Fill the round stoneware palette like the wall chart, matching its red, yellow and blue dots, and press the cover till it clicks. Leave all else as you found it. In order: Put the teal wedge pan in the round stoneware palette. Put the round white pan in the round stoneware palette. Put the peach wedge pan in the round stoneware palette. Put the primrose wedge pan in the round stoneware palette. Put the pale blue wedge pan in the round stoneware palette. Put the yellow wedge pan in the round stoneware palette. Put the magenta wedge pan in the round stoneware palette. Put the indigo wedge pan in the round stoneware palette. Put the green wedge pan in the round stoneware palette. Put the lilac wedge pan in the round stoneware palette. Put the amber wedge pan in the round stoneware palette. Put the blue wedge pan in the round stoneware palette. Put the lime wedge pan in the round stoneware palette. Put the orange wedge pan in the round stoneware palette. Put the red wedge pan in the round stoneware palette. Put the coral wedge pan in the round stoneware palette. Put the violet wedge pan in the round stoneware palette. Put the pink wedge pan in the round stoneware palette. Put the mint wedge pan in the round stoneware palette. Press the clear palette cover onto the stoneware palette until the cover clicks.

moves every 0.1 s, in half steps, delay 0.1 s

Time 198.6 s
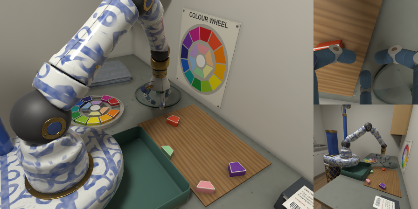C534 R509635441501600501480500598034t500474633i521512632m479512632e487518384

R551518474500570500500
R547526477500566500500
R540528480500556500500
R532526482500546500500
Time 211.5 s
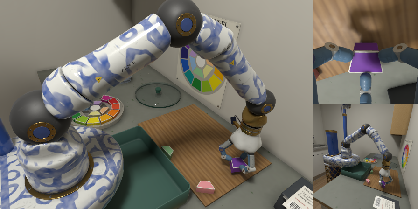C534 R574641366500600500593500464039t500472633i524514633m477513632e511528359

Ri493495496m506496497
Rt500507497
hold
R498498501i493494496
R493496504500498500500m507496497
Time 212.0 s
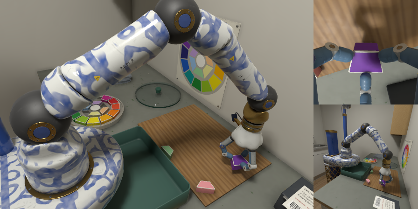C534 R574639366500600500593500464039t500472633i524515633m477513632e510526359

R488492510500492500500
R476484518500484500500
R461482529500476500500
R443484540500466500500
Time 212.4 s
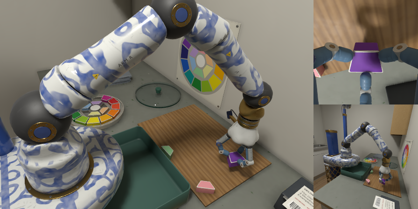C534 R570637369500600500596500472039t500472633i524514633m477513633e508523360

R430490552500458500500
R421496557500452500500
R416498561500448500500
R416500561501448502500
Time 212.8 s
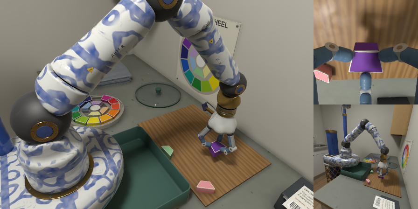C534 R555635380501600500600499503039t500472633i524514633m477513633e501516362

R417500563501448502500
R417500563500448500500
R415500563500448500500
R415500563501448502500
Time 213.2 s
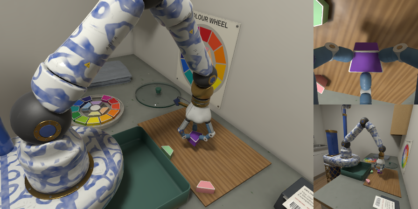C534 R538636394501600501591499541039t500472633i524514633m477513633e493511366

R414502561501448502500
R416500561502448499500
R415500563502448499500
R415500563500446500500
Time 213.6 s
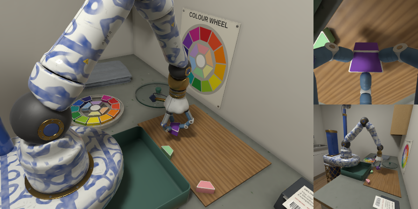C534 R520636407501600501570498572039t500472633i524514633m477513633e486508371

R415502563500446500500
R415500563502448499500
R416500561502448499500
R416500561500448500500
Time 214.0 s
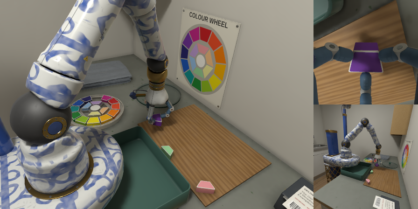C534 R502636421501600502537498593039t500472633i524514633m477513633e480507377

R417500563500448500500
R415500563502448499500
R414502561502448499500
R416500561502448499500
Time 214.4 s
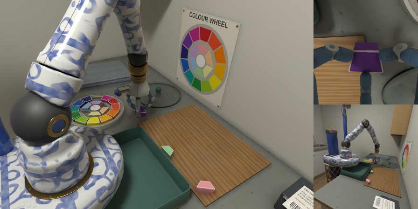C534 R487636433501600502504498600039t500472633i524514633m477513633e473509384

R415500563502448499500
R417500563502448499500
R416502561500448500500
R414502561502446499500t500507496i494493497m506497497
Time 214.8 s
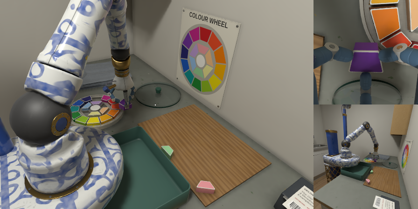C534 R467637448500600503462497592039t500472633i524514633m477513633e468513391

R415500563501446498500
R417500563501448498500
R417502563502448499500
R416504561502448499500
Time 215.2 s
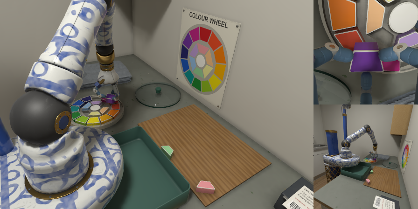C534 R449637461501600503429498571039t500472633i525514633m478514633e462519399

R421506557502452499500
R433512549502460499500
R449518538502468499500t500507496i492493495m505496497
R468516524502480499500
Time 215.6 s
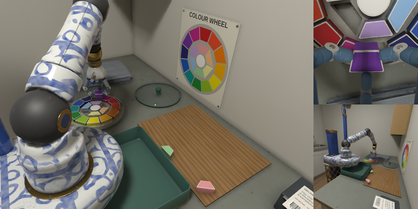C534 R434639473500600503410499544039t500472633i525514633m478514633e456529407

R481510512502488499500
R491504505
R496502501502498499500
hold
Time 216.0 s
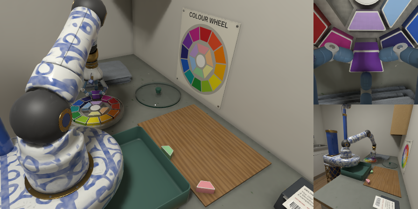C534 R430641476500600504407499537039t500472633i525514633m478513633e453534409

hold
R502504499501502504500
R502512499504504505500
R502514499
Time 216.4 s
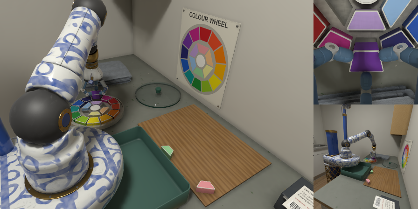C534 R430642476500600505407498537039t500472633i525514633m478513633e453534409

R502514499
R500512500
R500510500
R500508500
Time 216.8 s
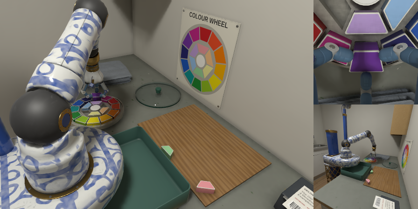C534 R430645476499600506408496538039t500472633i525514633m478513633e454535410

R500506500
hold
hold
hold
R502502499
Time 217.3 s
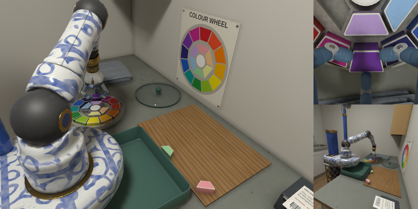C534 R430646476499600506408496538039t500472633i525514633m478513633e454536410

R502504499
hold
Rt500505497i494495496m503497498
Rt500502499i498498499m501499499
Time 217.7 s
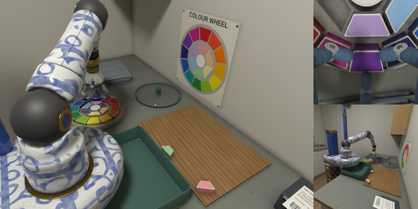C534 R430647476499600506408496538039t500472633i525514633m478513633e454536410

R500494500t500499500i501500500m499500500
R500484500t500498500i501501500m499501500
R501474498t500499500i501500500m500501500
R511472486500504500500t500501500i499500500m499501500
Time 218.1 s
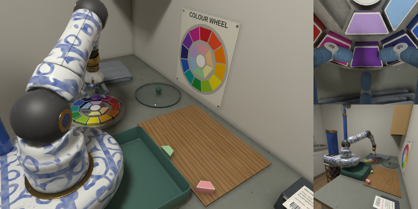C534 R430645476499600506408496538040t500471633i525515633m477514633e454535410

R525474472498508501500m499500500
R552472443498516501500
R575470417498524501500
R588472402498530501500
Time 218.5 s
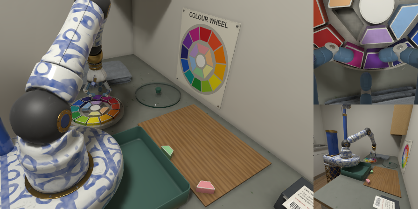C534 R438639467499600506411496546039t500472633i524514633m476514633e457527405

R591480399496530501500
R591484401496530501500
R591486399496530501500
R591488399496532501500
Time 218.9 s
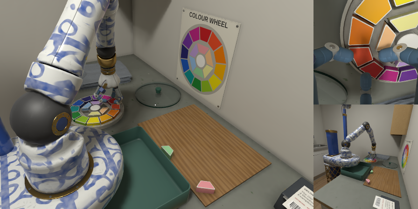C534 R454635449499600506421496562039t500473633i524514633m476514633e466513392

R591488399496532501500
R591488399496530501500
R593488399496530501500
R593492399496530501500
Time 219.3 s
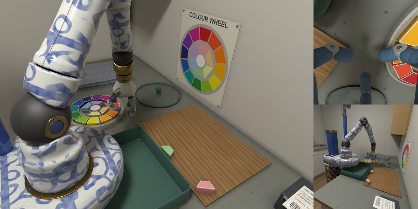C534 R475632425499600504440496580039t500473633i524514633m476514633e472504377

R591494399496530501500
R589496400496530499500
R591498399498530499500
R591500399498530499500
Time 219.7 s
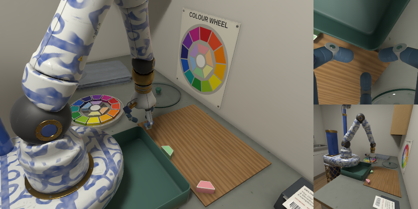C534 R494631403499600503459497591039t500473633i524514633m476514633e478499364

R591502401498532501500
R589504402496532501500
R591506399496530499500
R591508399498530499500
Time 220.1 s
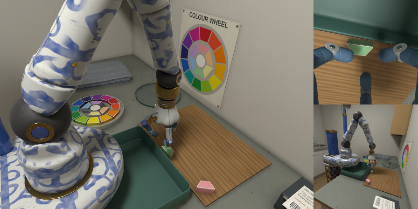C534 R513632382499600502480498598039t500473633i524514633m476514633e485499352

R589512402498530499500
R589518402498530499500
R586524405498528499500
R572530420498524499500
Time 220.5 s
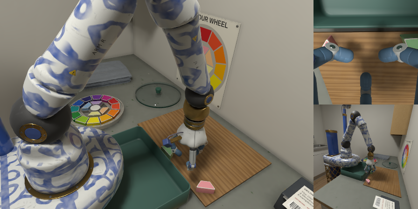C534 R532635361499600501502499600039t500473633i524514633m476514633e493502341

R557534439498518499500
R533532465499510498500
R516528485499506498500
R505516496
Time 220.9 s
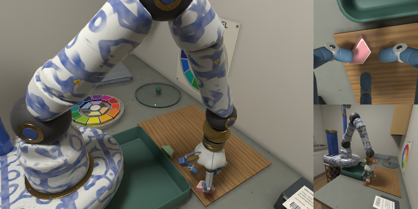C534 R542642349499600501513499599039t500473633i524514633m476514633e502509335

hold
hold
R500498500
R502500499
R506508498
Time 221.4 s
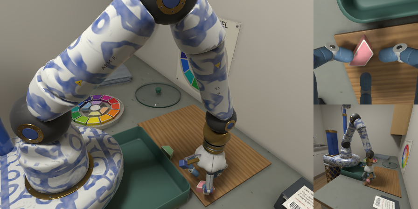C534 R542643349500600500514500599039t500473633i524514633m476514633e503511335

R510518497
R508516498
R504510499
R500508500
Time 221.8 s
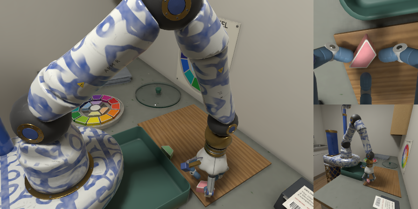C534 R543646349500600500514500599039t500473633i524514633m476514633e505513335

R500510500t500503500i497498500m503498500
R500508500t500505500i495497500m504497500
R500506500m504497500
Rt500503500i495497499m505497500
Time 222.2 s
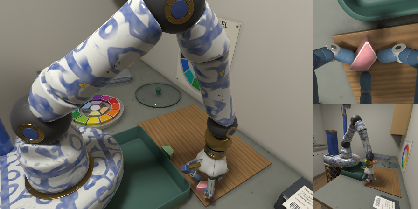C534 R544648348500600500514500599035t500475633i522513633m478513633e506514336

Rt500503500i499500499m501500500
hold
Rt500500499i496498498m503499498
Rt500501498i494496497m506497497
hold
R500496500i495497498
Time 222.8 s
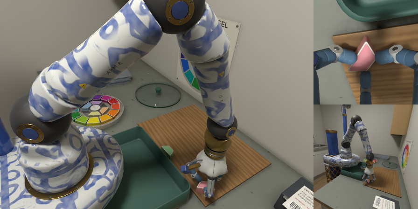C534 R543648349500600500514500599029t500478632i520511632m480511632e506514336

R500490500
R500478500t500503498m505497497
R500468500t500504498i494497497m505496497
R500460500m506496496
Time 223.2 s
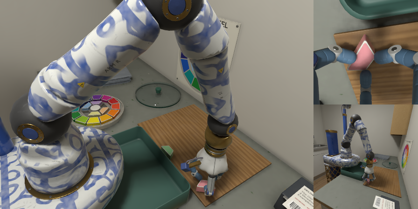C534 R543645349500600500514500599028t500477632i519511633m481511632e505513335

R500462500
R500476500
hold
R500498500
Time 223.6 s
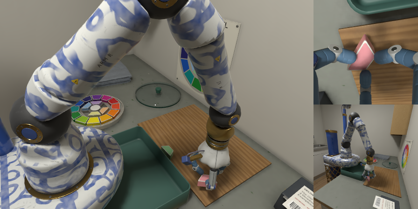C534 R543639349500600500514500599028t500477632i519511633m481511632e501508334

hold
hold
R495496506500496500500t500505497i494496496m506495496
R492492515500492500500
R481486529500486500500
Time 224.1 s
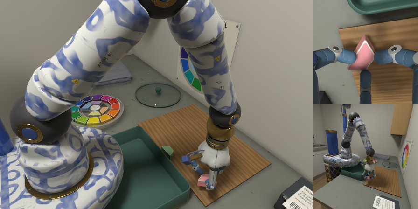C534 R543639349500600500513500599028t500477632i519511633m481510632e500508334

R473482542500478500500
R462478560500468500500
R454476575498460501500
R446476585498456501500
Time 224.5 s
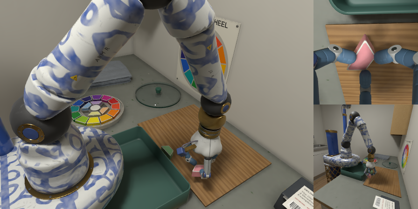C534 R538635357500600500498500600028t500477632i519511632m481510632e497505338

R441478589500454500500
R439480589501452502500
R439482589501450502500
R437484590501450502500
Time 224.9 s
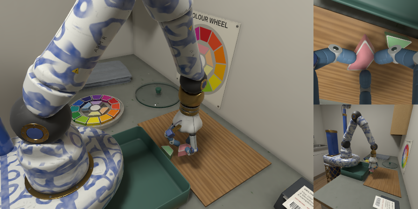C534 R526630376500600499465501594028t500477632i519511632m481510632e491501345

R434484587501450502500
R432486585501452502500
R432488585501450502500
R429490584501450502500
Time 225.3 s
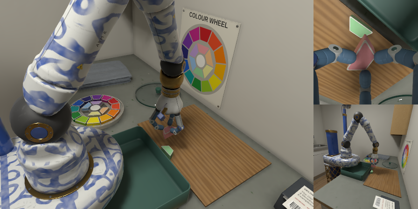C534 R513627395500600499434501575028t500477632i519511632m481510632e487500353

R426492581501450502500
R424498579501450502500
R423502578501450502500i494495497m505495497
R421508576502450501500
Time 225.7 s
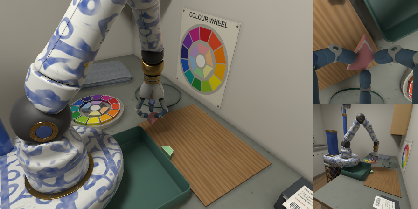C534 R498626412500600498411500546028t500477632i519511632m481510632e485502361

R422512574502452501500
R417516571501452502500
R416520569501452502500
R416520567502450501500
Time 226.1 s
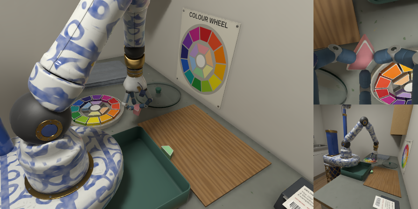C534 R481628428499600498401499512028t500476632i519510633m481510632e484507373

R417520565502452501500
R415522563501452502500
R413524564501452502500
R414524561502452501500
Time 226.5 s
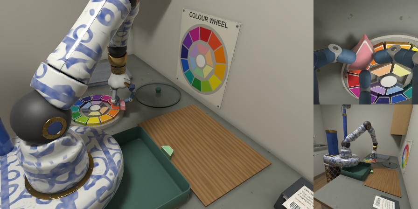C534 R463633442499600498403498476028t500476632i519510633m481510632e480516386

R417524558502456501500
R431524548502464499500
R446522537502472499500
R465516523502480501500
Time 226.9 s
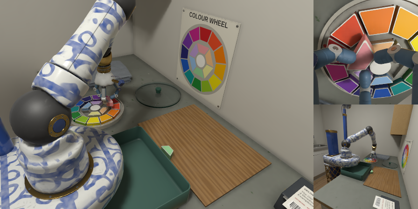C534 R448638454499600497414498449028t500476632i519510633m481510632e474526398

R479510513501488502500
R492504507
R496502501
R500500500502500499500
